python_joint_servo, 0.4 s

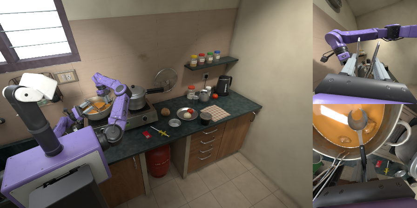R joints 120 41 56 63 71 124 -50, 576 -367 315, -18 -7 -98, 37 -93 0, 14. L joints 48 -2 129 75 -26 -48 79, 490 -224 392, -10 -91 39, -93 -6 -37, 49. Torso joints 815. Base. Camera -543 -139 974, 71 -45 -55, -56 -83 -5
right.servo_j([2.091, 0.708, 0.981, 1.100, 1.241, 2.169, -0.865])
right.gripper.move(0.014)
left.servo_j([0.837, -0.032, 2.259, 1.316, -0.456, -0.834, 1.382])
left.gripper.move(0.049)
torso.move(0.815)
base.move(0.000, 0.000, 0.000)

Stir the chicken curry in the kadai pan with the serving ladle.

right.servo_j([2.152, 0.730, 0.961, 1.267, 1.223, 2.165, -0.996])
right.gripper.move(0.000)
left.servo_j([0.839, -0.033, 2.257, 1.314, -0.456, -0.839, 1.382])
left.gripper.move(0.039)
